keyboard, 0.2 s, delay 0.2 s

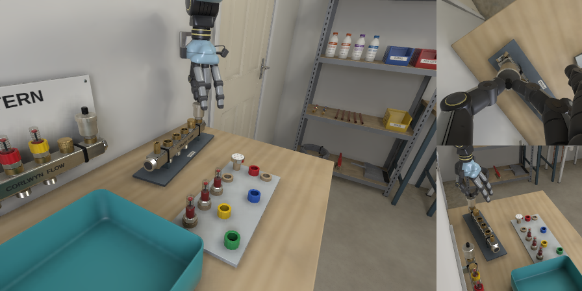R -50 212 788, 1 100 1, 48 0 -88, 9, tips 0 -18 176, 30 94 177, 0 14 178, -30 100 175. Camera 378, 3 45 89, 100 -7 0

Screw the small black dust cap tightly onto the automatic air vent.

> z10 thumb 0 -5 0 index 0 1 -1 middle 0 5 0 ring 0 2 -1
